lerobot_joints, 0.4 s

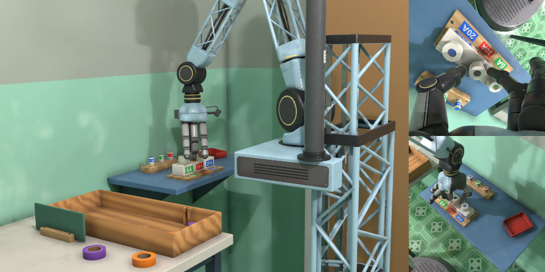R joints 27 15 28 135 -8 34 -123, 486 3 79, -4 5 -100, -65 76 6, 41, tips 0 -33 176, 30 109 169, 0 31 178, -30 113 167. Torso joints 462. Base. Camera -644 1536 444, 57 -81 -16, -82 -57 -2
{"j1.pos": 27.2, "j2.pos": 15.4, "j3.pos": 28.5, "j4.pos": 135.1, "j5.pos": -8.2, "j6.pos": 33.7, "j7.pos": -123.1, "grip.pos": 27, "thumb_x.pos": 0.0, "thumb_y.pos": -33.1, "thumb_z.pos": 175.6, "index_x.pos": 30.3, "index_y.pos": 108.8, "index_z.pos": 168.9, "middle_x.pos": 0.0, "middle_y.pos": 30.9, "middle_z.pos": 177.5, "ring_x.pos": -30.3, "ring_y.pos": 112.8, "ring_z.pos": 166.9, "t1.pos": 462.1, "forward.pos": 0.0, "left.pos": 0.0, "turn_left.pos": 0.0}

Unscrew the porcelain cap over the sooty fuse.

{"j1.pos": 23.0, "j2.pos": 13.6, "j3.pos": 23.2, "j4.pos": 136.0, "j5.pos": -3.7, "j6.pos": 32.1, "j7.pos": -100.4, "grip.pos": 27, "thumb_x.pos": 0.0, "thumb_y.pos": -33.7, "thumb_z.pos": 175.5, "index_x.pos": 30.3, "index_y.pos": 123.6, "index_z.pos": 157.7, "middle_x.pos": 0.0, "middle_y.pos": 31.8, "middle_z.pos": 177.5, "ring_x.pos": -30.3, "ring_y.pos": 123.8, "ring_z.pos": 157.6, "t1.pos": 462.1, "forward.pos": -0.3, "left.pos": 0.0, "turn_left.pos": 0.0}
